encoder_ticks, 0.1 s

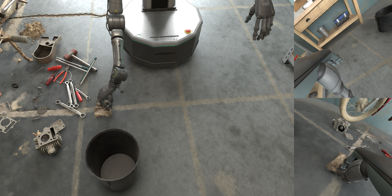R joints 12 4 61 -33 -60 99, 571 -385 19, 18 7 -98, 21 -98 -3, 0, tips 22 50 149, 31 61 150, 7 55 148, -12 52 67, -26 50 60. L joints 3 60 143 45 -90 44, 448 408 472, 0 0 -100, -100 0 0, 114, tips 18 13 147, 25 -124 148, 5 -125 149, -15 -125 145, -33 -123 122. Torso joints 257. Camera 1343 -206 1208, -57 5 -82, 8 100 0
2180,2099,2740,1669,1364,3172,0,22,50,149,31,61,150,7,55,148,-12,52,67,-26,50,60,2077,2726,3671,2559,1029,2547,114,18,13,147,25,-124,148,5,-125,149,-15,-125,145,-33,-123,122,257

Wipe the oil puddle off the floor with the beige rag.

2103,2093,2833,1668,1357,3150,0,24,90,128,22,38,140,5,40,139,-12,52,67,-26,50,60,2078,2724,3671,2559,1027,2546,114,18,13,147,25,-124,148,5,-125,149,-15,-125,145,-33,-123,122,257
